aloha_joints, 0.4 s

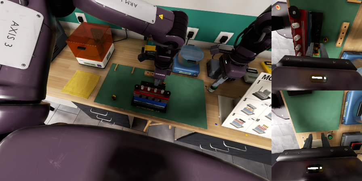R joints 131 44 -131 103 -73 25 -128, 490 -260 956, 0 0 -100, 100 0 0, 30. L joints 118 6 -118 95 -64 25 88, 459 -10 906, 0 0 -100, 100 0 0, 21. Torso joints 661. Base. Camera 122 15 1356, 50 13 -86, 24 -97 0
[2.051, 0.113, -2.054, 1.661, -1.109, 0.430, 1.531, 0.19, 2.282, 0.769, -2.287, 1.791, -1.283, 0.435, -2.234, 0.28, 0.661, 0.000, 0.000, 0.000]

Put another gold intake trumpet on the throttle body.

[2.045, 0.110, -2.059, 1.653, -1.107, 0.429, 1.526, 0.00, 2.282, 0.769, -2.287, 1.791, -1.282, 0.435, -2.235, 0.28, 0.661, 0.000, 0.000, 0.000]
